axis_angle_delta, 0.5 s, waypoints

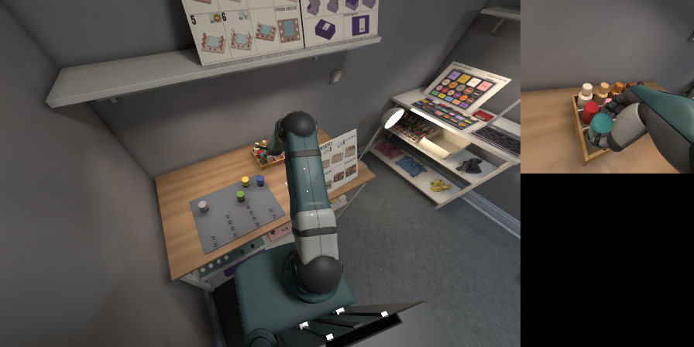R 722 -76 108, 23 31 -92, 81 -59 0, 36, tips 15 20 124, 24 71 126, 6 71 126. Base. Head -16 51. Camera 13 152 859, 60 -17 -78, -27 -96 0

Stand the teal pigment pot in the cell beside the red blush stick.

position: 0.0 0.0 -2.5; rotation: -0.28 -0.96 0.01 1.5; gripper: 2.1; thumb: 0.1 1.3 -0.2; index: -0.1 -0.7 -0.1; middle: 0.0 -0.7 -0.2
base: 0.0 0.0 0.0
